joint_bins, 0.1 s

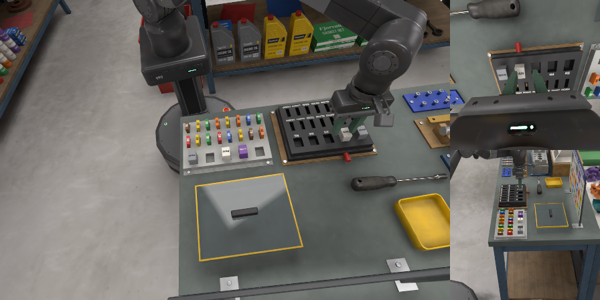R joints -41 63 41 0 76 48, 634 406 77, 0 0 -100, -12 -99 1, 32. Torso joints 471. Base. Camera 926 81 588, -52 3 -86, 21 97 -9

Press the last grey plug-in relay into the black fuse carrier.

133 121 141 128 121 123 74 128 128 128 128
